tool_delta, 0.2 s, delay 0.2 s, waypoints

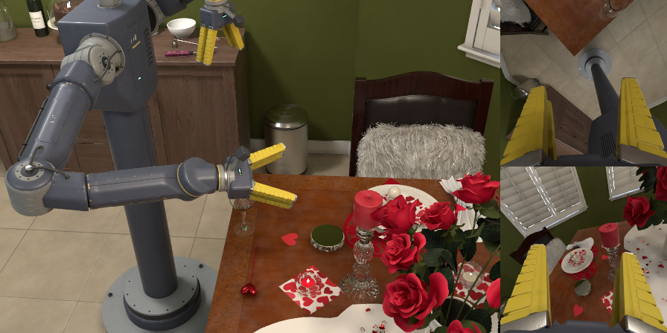R 58 803 1072, 96 16 22, 14 43 -89, 110. L -119 689 1519, 0 100 0, -66 0 -75, 110. Camera 1167, -3 58 81, 100 5 0

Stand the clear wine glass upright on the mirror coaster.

R497517490483495497501 L500500500500500500501
